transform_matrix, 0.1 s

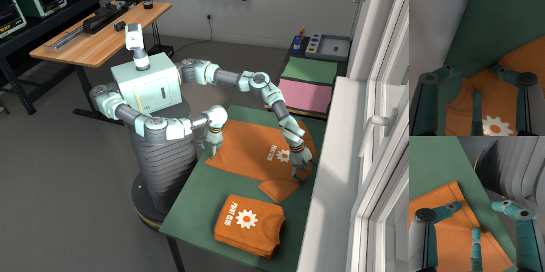R 330 175 26, -15 -14 -98, -94 31 10, 65, tips 0 -40 146, 34 20 146, -36 19 147. L 670 475 28, 25 23 -94, 23 -96 -17, 64, tips 0 40 147, 34 -20 147, -35 -19 147. Base. Camera 1298 -212 1094, -69 26 -68, 42 90 -9
right matrix: -0.290 -0.944 -0.155 0.330 -0.940 0.312 -0.140 0.175 0.181 0.105 -0.978 0.026; gripper: 0.065; thumb: 0.000 -0.040 0.146; index: 0.034 0.020 0.146; middle: -0.036 0.019 0.147
left matrix: 0.939 0.231 0.255 0.670 0.173 -0.958 0.231 0.475 0.297 -0.173 -0.939 0.028; gripper: 0.064; thumb: 0.000 0.040 0.147; index: 0.034 -0.020 0.147; middle: -0.035 -0.019 0.147
base: 0.000 0.000 0.000

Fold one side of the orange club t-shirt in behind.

right matrix: -0.290 -0.944 -0.154 0.330 -0.940 0.312 -0.141 0.182 0.181 0.104 -0.978 0.028; gripper: 0.049; thumb: 0.000 -0.033 0.145; index: 0.025 0.015 0.144; middle: -0.026 0.014 0.145
left matrix: 0.940 0.231 0.253 0.668 0.173 -0.958 0.229 0.465 0.295 -0.171 -0.940 0.030; gripper: 0.045; thumb: 0.000 0.031 0.145; index: 0.024 -0.014 0.145; middle: -0.024 -0.014 0.145
